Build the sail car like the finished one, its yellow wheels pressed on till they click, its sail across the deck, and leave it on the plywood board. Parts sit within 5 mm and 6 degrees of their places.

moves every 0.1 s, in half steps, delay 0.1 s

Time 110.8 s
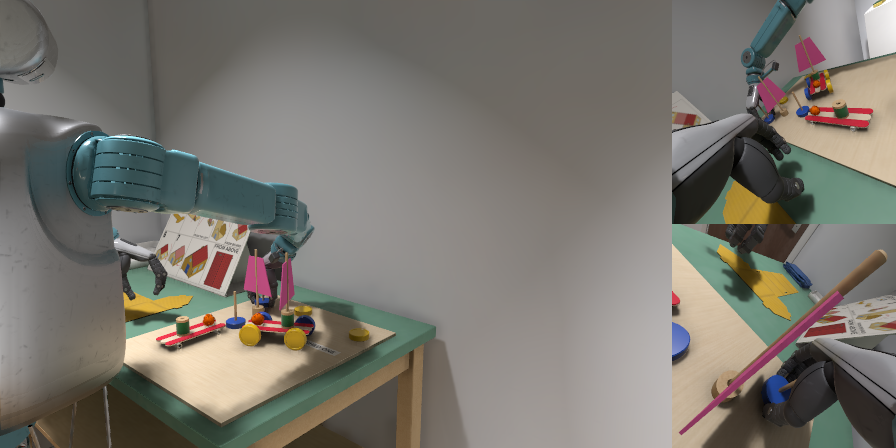C511 R449611563500600500419500559039t515518624i522572625m504572625e466539485 L384596534518597484406512468039t515480624i521427625m504426625e282557518

R499476503
R495458515
R488444529
R470432536499508498500
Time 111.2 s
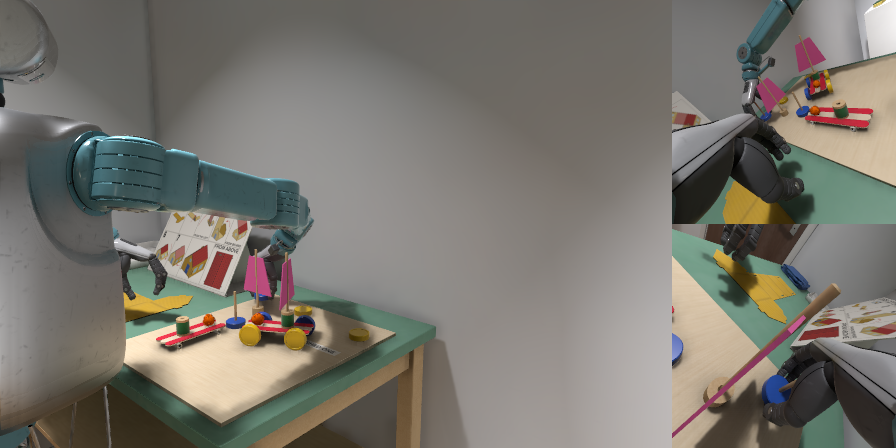C511 R449605565500600500419500559039t515518624i521572625m504572625e467537485 L384596534518597484406512468039t515480624i521427625m504426625e282557518

R449426528499520498500
R433426517502528499500
R422430507500534500500e521428492
R420438497500538500500e512420497
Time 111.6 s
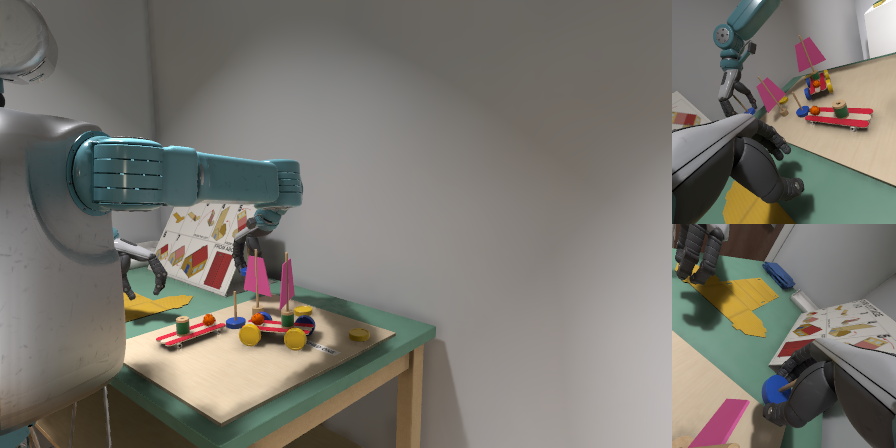C511 R438590570501600500428501570039t515518624i521572625m504572625e468527487 L384596534518597484406512468039t515480624i521427625m504426625e282557518

R423448487501538502500e503418501
R434466475499538503500
R447488462499538503500
R459512448499540503500e500454493
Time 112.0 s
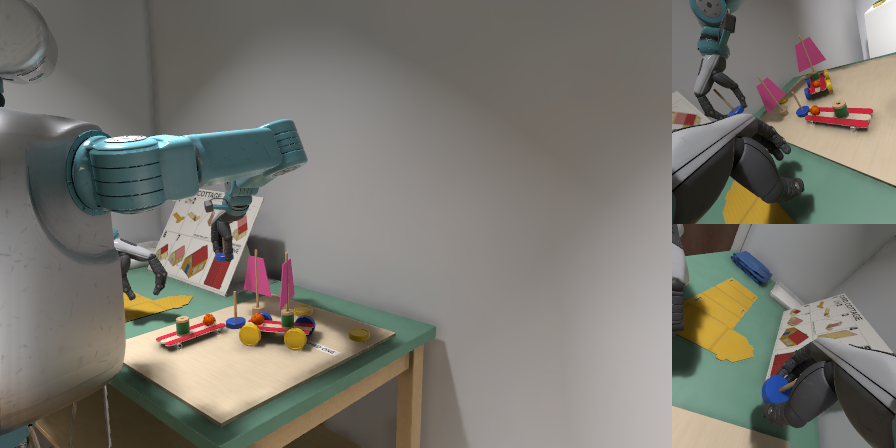C511 R423581566501600500450501586039t515518624i521572625m504572625e469511487 L384596534518597484406512468039t515480624i521427625m504426625e282556518

R471534433498540501500e513486487
R482550424498540501500
R487556420498538501500
R487556420501538502500
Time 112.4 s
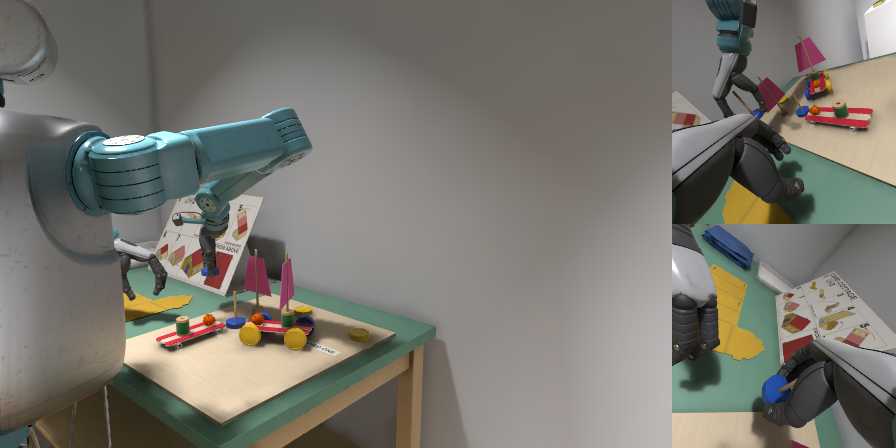C511 R418589552501600499475501597039t515518624i521572625m504572625e471506484 L384596534518597484406512468039t515480624i521427625m504426625e282557518

R489558419500538500500
R486560430500536500500e503554501
R485562448500530500500e489554509
R486556466500522500500e484546512
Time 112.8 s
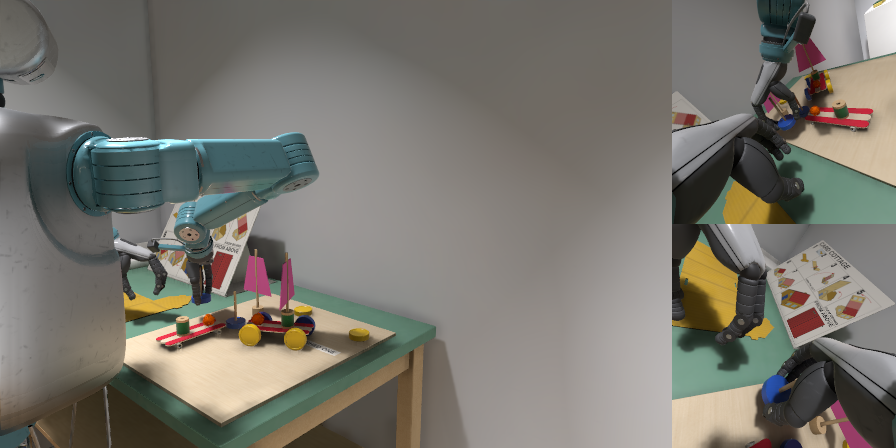C511 R415601536500600499501501600039t515518624i521572625m504572625e474517482 L384596534518597484406512468039t515480624i521427625m504426625e282557518

R490544485500514500500
R493528497500508500500
R496514500
hold
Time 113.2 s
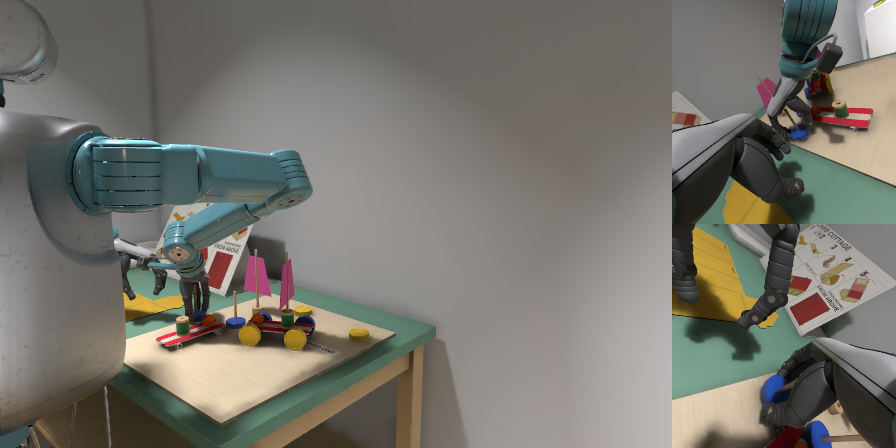C511 R413609533500600499510501599039t515518624i521572625m504572625e471525485 L384596534518597484406512468039t515480624i521427625m504426625e282557518

hold
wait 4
R500502500503500501500
R501506502
R501510502503500501500
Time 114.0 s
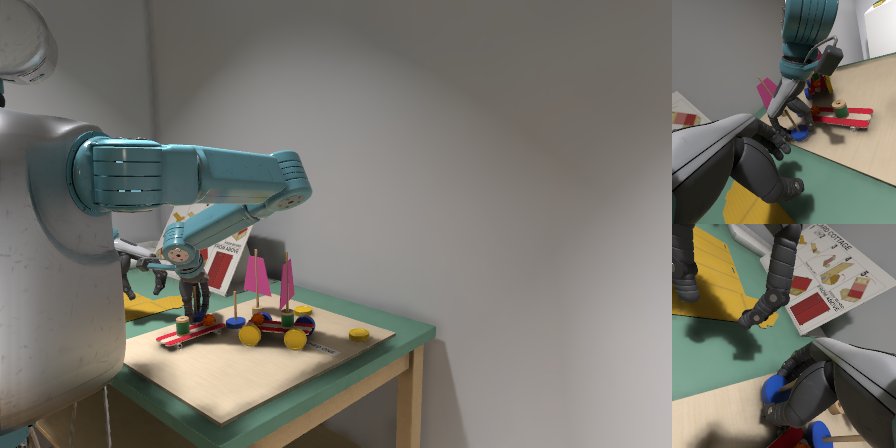C511 R413609533500600500510500599039t515518624i521572625m504572625e471526485 L384596534518597484406512468039t515480624i521427625m504426625e282557518

R500510500t501514498i500491498m500495499
R500508500t500505500i500497500m500498500
Rt500499500i500501500m500501500
Rt500499500i500501500m500501500
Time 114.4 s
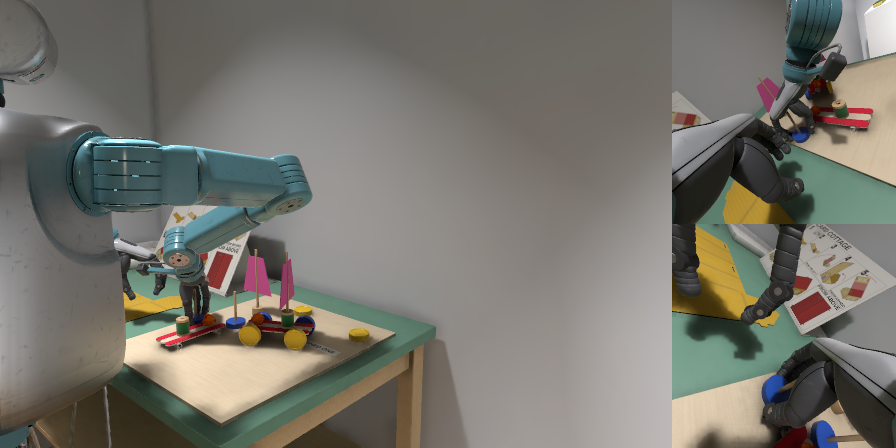C511 R413611533500600501510499599040t515517624i522572625m504572625e471527484 L384596534518597484406512468039t515480624i521427625m504426625e282557518

Rt500498500i500502500m500502500
Rt500498500i500502500m500502500
Rt500494500i499507500m500507500
Rt500492500i499507500m500507500
Rt500491500i500505500
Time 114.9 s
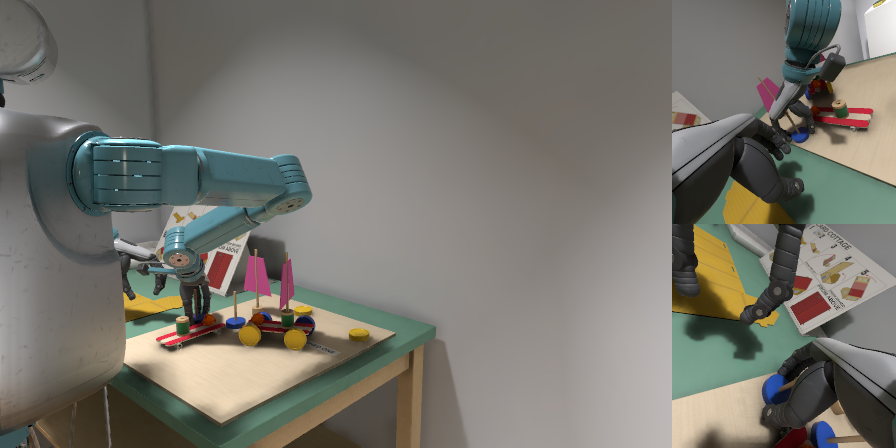C511 R413611533499600501510499599049t515515624i521579626m504578626e471527484 L384596534518597484406512468039t515480624i521427625m504426625e282557518

hold
R499492498t500495500
R500476500
R501454502t500502500
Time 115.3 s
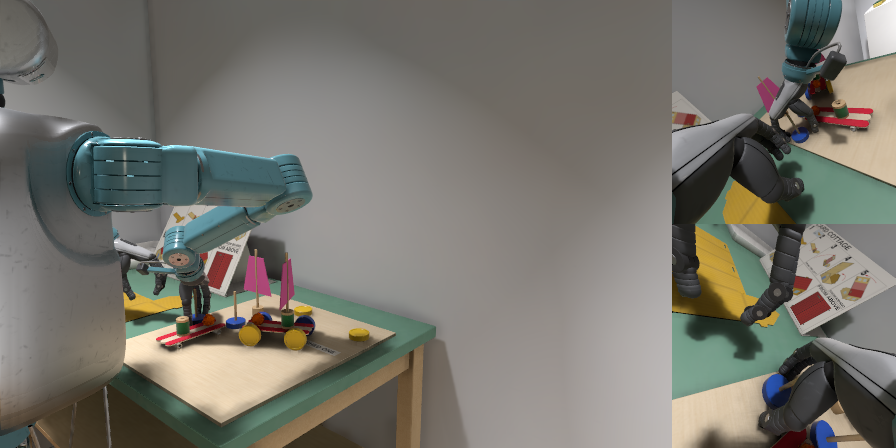C511 R413610533500600501510499599059t515507624i521582626m504582626e471527484 L384596534518597484406512468039t515480624i521427625m504426625e282557518

R500438500t500504500e510456496
R500430500t500504500e508450495
R500426500t500503500e507450493
R508426497e516448485 L507498493499502498500
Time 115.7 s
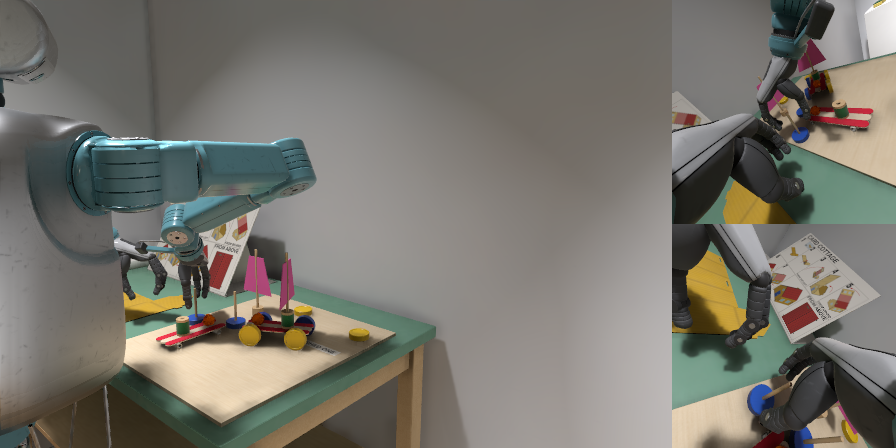C511 R413597533499600501510499599056t515510624i521582626m504582626e473519483 L384596534518597484406512468039t515480624i521427625m504426625e282556518

R520426494500498500500e525448472 L517492482498502497500
R537422491500494500500e537446455 L533484467497506495500
R552414485500492500500e546442435 L550478449497508492500
R565414487498486501500 L566482436496510490500
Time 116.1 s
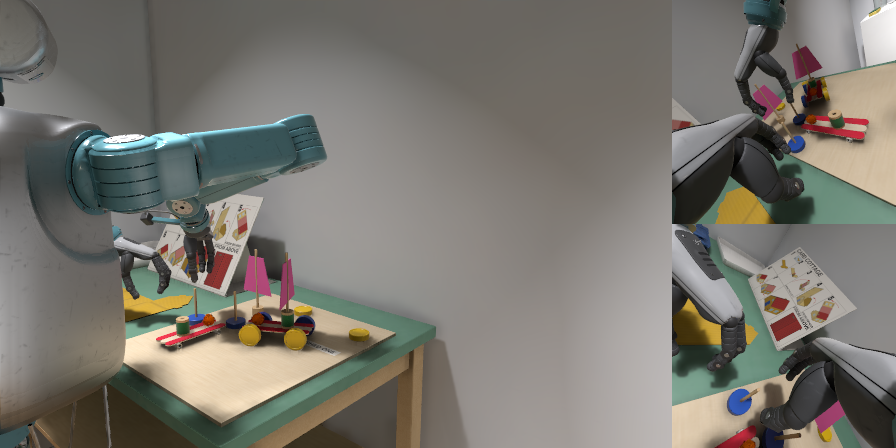C511 R419581532499600502508498600055t515512624i521582626m504582626e478508478 L389594529520596482406514470039t515480624i521427625m504426625e284557518

R572414494500480500500 L576492425495512489500
R577432501499474498500 L576510425495512489500e560534497
R580448513497466499500 L568518435496512490500
R578462521497462499500 L551522450497510492500
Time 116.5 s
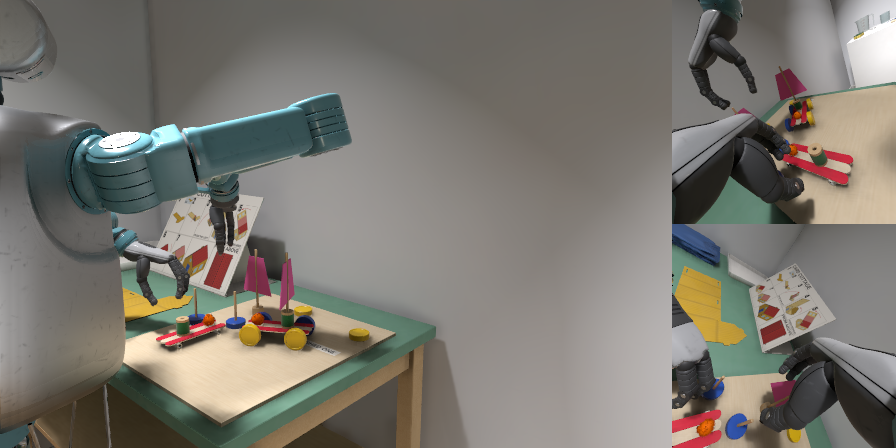C511 R434565531499600501492499600055t515512624i521582626m504582626e489500460 L404593514526594477405521478039t515480624i521427625m504426625e296562517

R576472530500460500500 L536518463498506494500
R575492540502462499500 L521514477498502497500
R577512557502462499500
R575538559499462498500 L502500499499500498500
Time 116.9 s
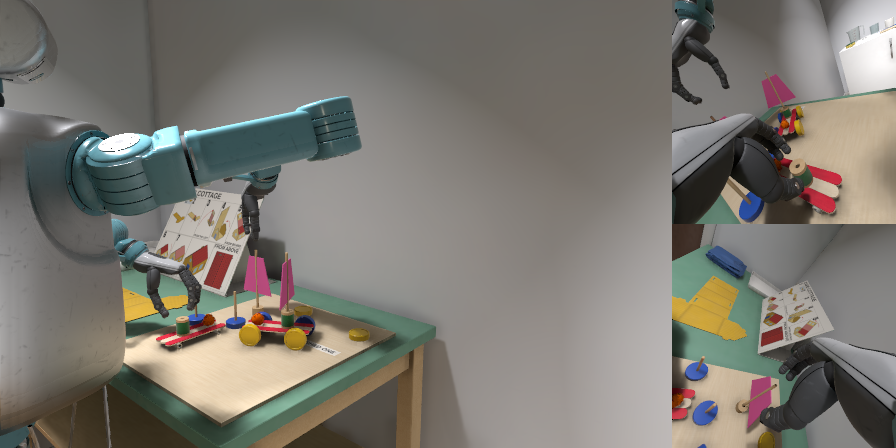C511 R450561539499600501466499594055t515512624i521582626m504582626e492501452 L411596508528593475405523481039t515480624i521427625m504426625e303566515

R568562547499462498500
R559584529502464499500e491550534
R551596510502466499500e493558526 L500500500
R547602499502466499500e492566524
